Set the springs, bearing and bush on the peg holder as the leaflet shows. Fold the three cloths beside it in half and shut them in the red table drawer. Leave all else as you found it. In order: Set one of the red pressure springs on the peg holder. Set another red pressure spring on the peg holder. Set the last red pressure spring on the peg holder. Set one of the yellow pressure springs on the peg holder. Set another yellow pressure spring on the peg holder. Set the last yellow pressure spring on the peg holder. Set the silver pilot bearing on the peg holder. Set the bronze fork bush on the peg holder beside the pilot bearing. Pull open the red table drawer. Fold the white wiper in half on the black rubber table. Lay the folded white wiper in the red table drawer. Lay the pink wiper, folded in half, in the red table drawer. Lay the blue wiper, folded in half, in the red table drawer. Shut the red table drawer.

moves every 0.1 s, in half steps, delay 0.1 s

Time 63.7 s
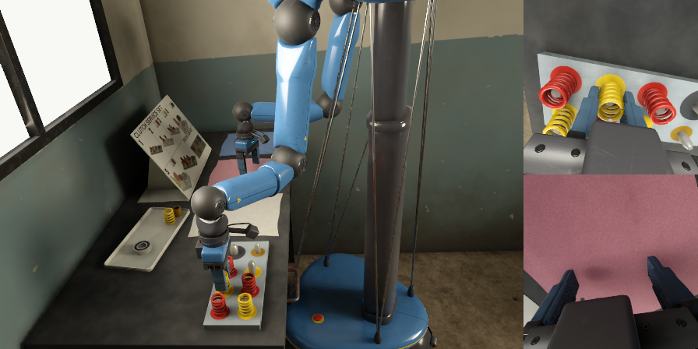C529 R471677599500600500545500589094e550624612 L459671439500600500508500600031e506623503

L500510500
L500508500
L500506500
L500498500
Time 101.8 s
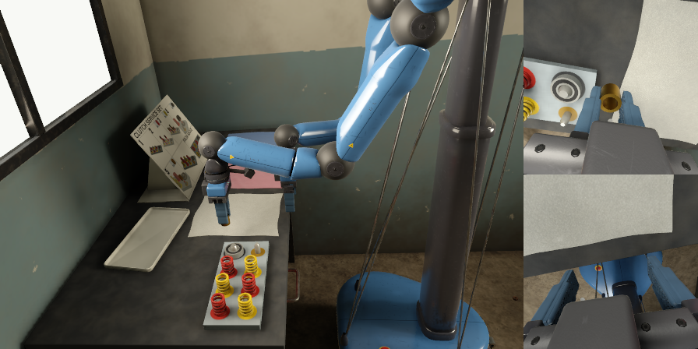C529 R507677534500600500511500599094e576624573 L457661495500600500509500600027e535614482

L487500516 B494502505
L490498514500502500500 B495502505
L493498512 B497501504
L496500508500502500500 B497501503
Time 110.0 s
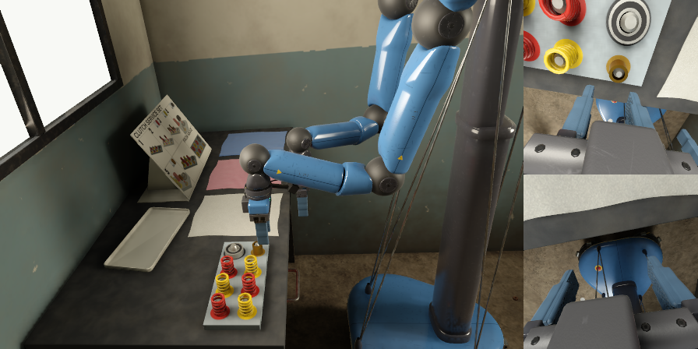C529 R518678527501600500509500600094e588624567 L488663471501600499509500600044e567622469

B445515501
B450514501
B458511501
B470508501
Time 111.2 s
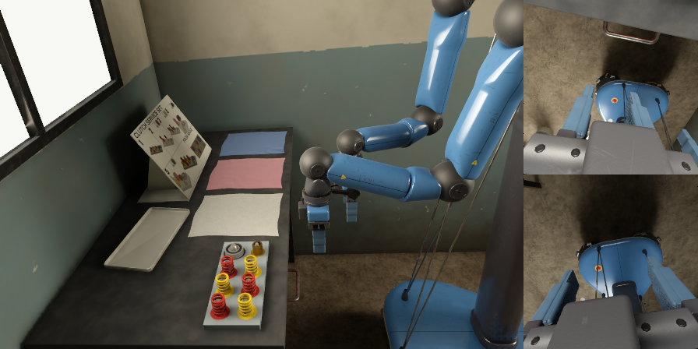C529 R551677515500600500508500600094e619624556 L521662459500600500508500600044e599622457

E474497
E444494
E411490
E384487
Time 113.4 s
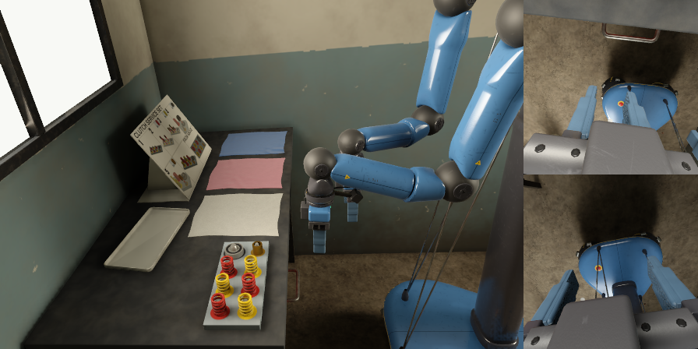C529 R551677515500600500508500600094e619624556 L521664459496600497519504598037e601622458

L498518504491530511500
L498518502491528511500
L498516504491528513500
L498516504491530513500
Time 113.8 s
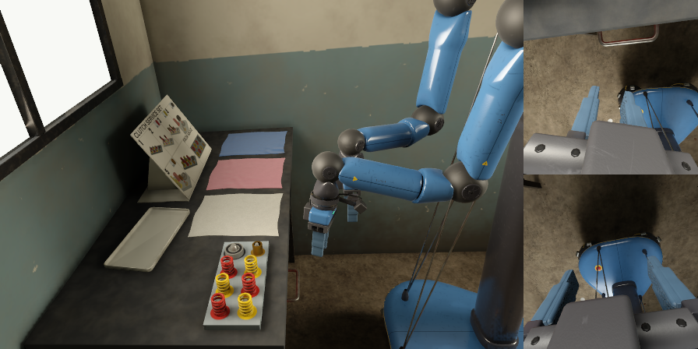C529 R551677515500600500508500600094e619624556 L520668459486599491538513591031e607624458

L498516504489528513500
L498518504489528511500
L498518504491528511500
L498518506491530511500
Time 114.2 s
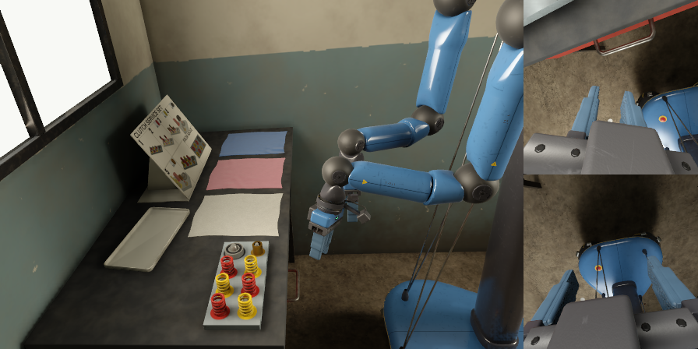C529 R551677515500600500508500600094e619624556 L520672460475596488556524579031e613625458

L498516506491530513500
L498516504491528513500
L498516504491528511500
L498516506491528511500
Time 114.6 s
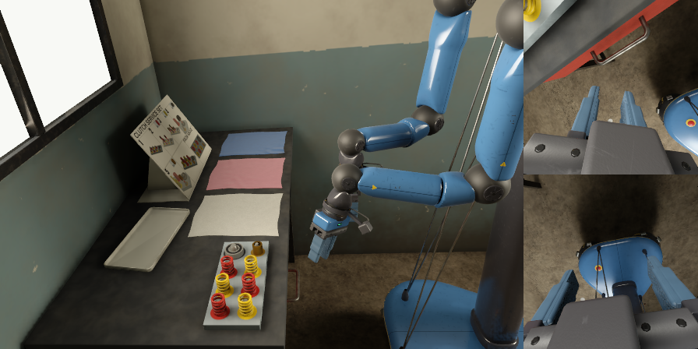C529 R551677515500600500508500600094e619624556 L519676462464592488569535563031e620625458

L498518506491528513500
L498518506491530513500
L499516508491530511500
L498514506489528511500
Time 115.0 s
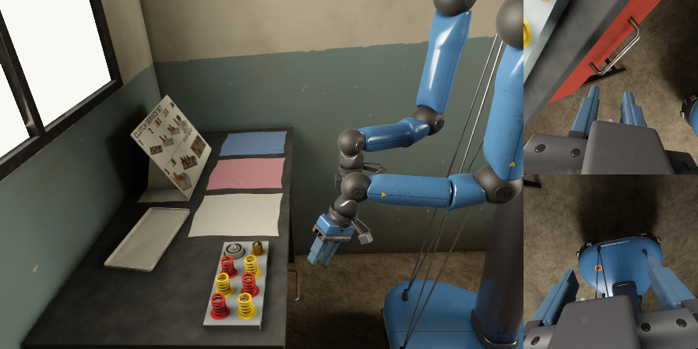C529 R551677515500600500508500600094e619624556 L519680463454588491578545543031e625625457

L498516506491528513500
L499518508491528513500
L499518508491528511500
L499516508491528511500
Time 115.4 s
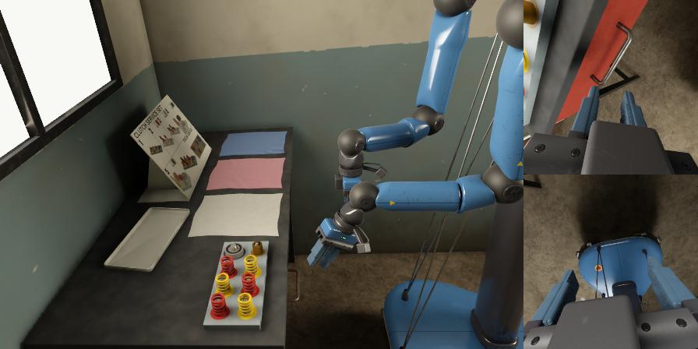C529 R551677515500600500508500600094e619624556 L518684465444583496581555522031e630625456

L498516506491528511500
L497518506491528511500
L485530507493522509500
L472542506497514506500
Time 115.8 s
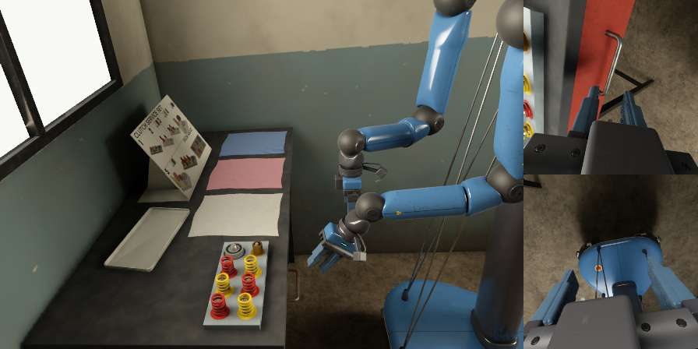C529 R551677515500600500508500600094e619624556 L518687466438578503578562500031e632625456

L464546505498506502500
L464542503
L474530502
L484518501
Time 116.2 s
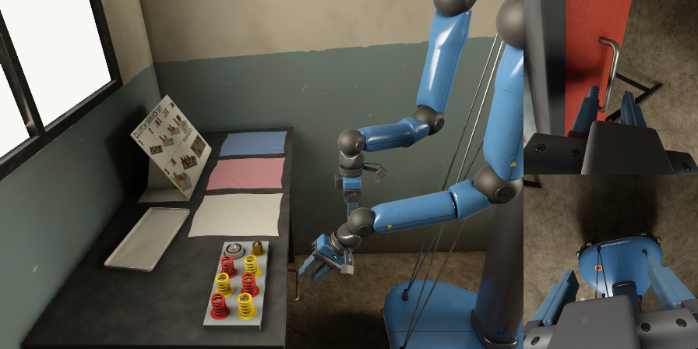C529 R551677515500600500508500600094e619624556 L511697467436577505576564494031e623625457

hold
hold
L502500500
hold
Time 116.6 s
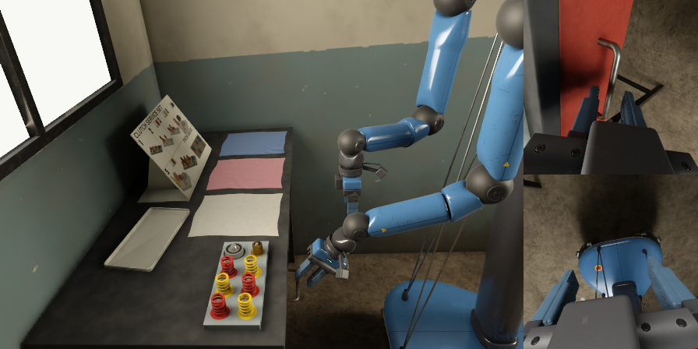C529 R551677515500600500508500600094e619624556 L508699467436577505576564494031e620625457

hold
hold
L500500500
L498502500
L494506500
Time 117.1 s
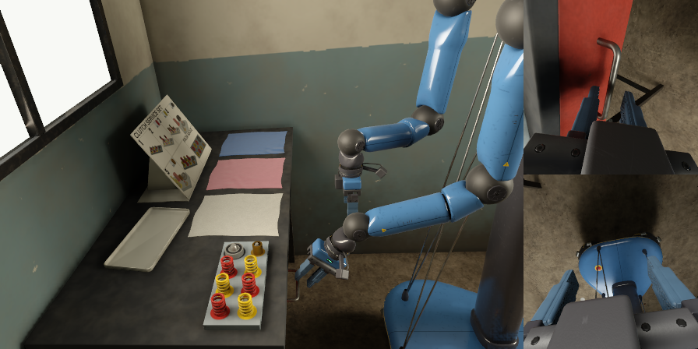C529 R551677515500600500508500600094e619624556 L508700467436577505576564494031e620625457

L492508501
L492506501
L494506500
L494508500
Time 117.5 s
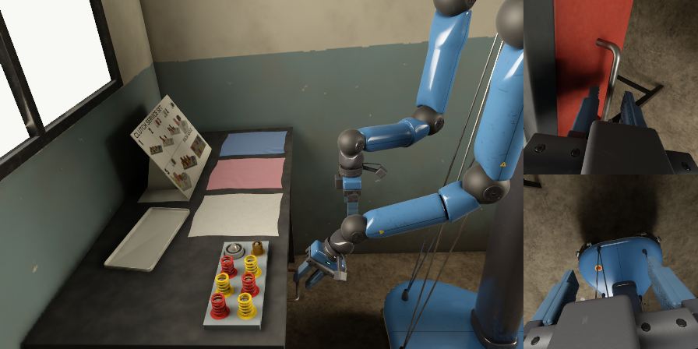C529 R551677515500600500508500600094e619624556 L507701468436577505576564494031e618625458

L494508500
L492508501
L492508501
L492508501
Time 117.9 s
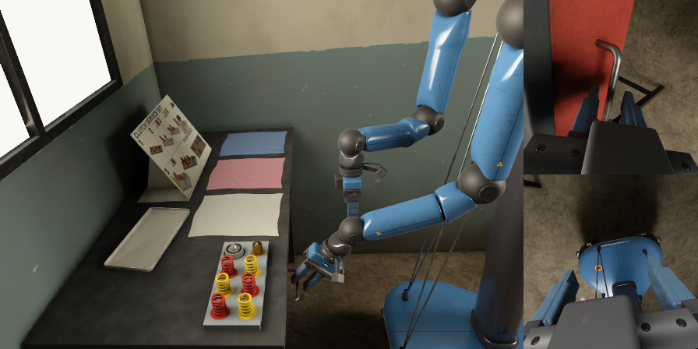C529 R551677515500600500508500600094e619624556 L505703468436577505576564494031e615625458

L494508500
L494508500
L492506501
L494506500
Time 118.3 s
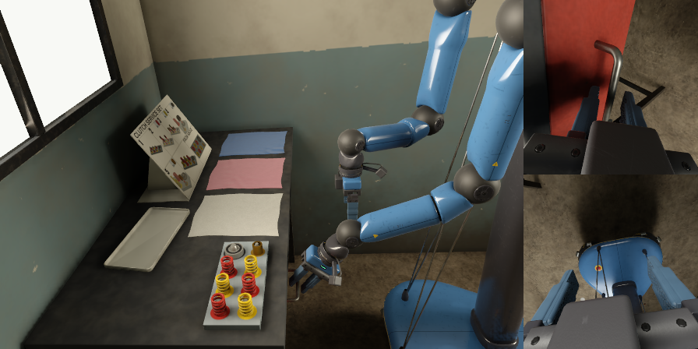C529 R551677515500600500508500600094e619624556 L504705468436577505576564494031e613625458

L496506500
L498504500
hold
hold
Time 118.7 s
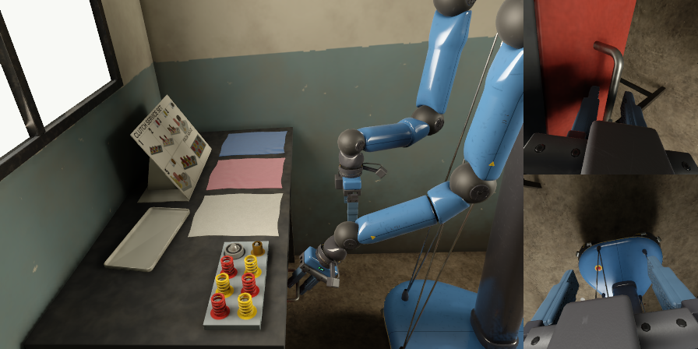C529 R551677515500600500508500600094e619624556 L503706468436577505576564494031e611624458

L500498500500500500469
hold
hold
hold
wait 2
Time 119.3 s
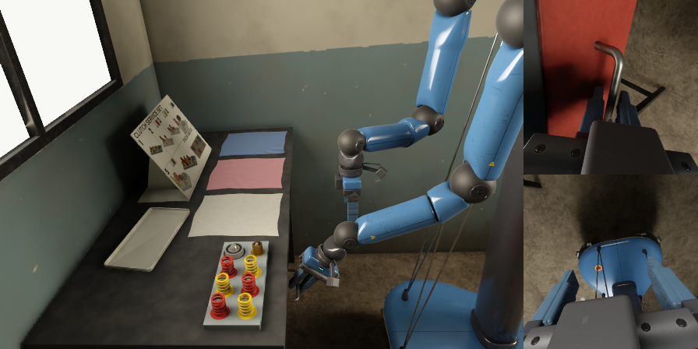C529 R551677515500600500508500600094e619624556 L503706468436577505576564494013e611624458

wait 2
L502500500
L506500500
L510500499
L516500499
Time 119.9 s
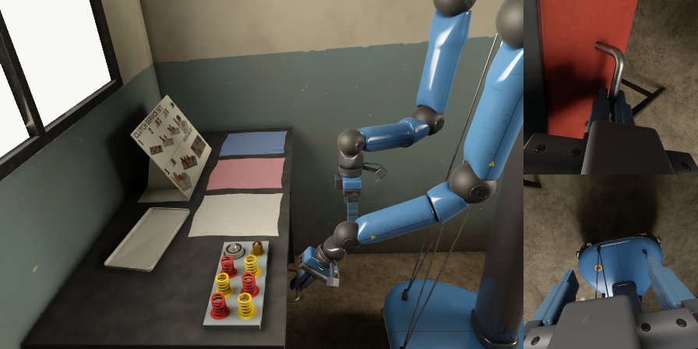C529 R551677515500600500508500600094e619624556 L502706468436577505576564494010e611624458

L520500500
L522500500
L520500498
L520502498
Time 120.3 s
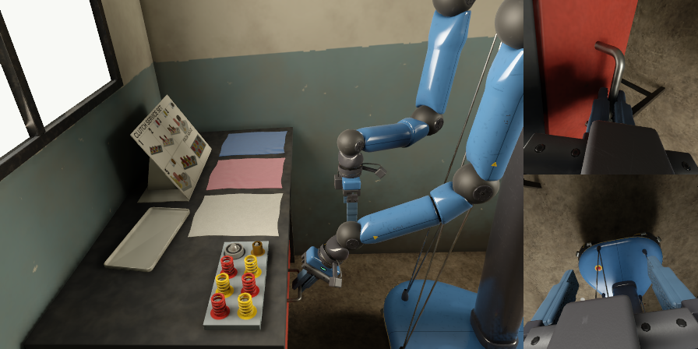C529 R551677515500600500508500600094e619624556 L504706468436576505576565494010e613625458

L520502498
L520502498
L520502498
L520502498
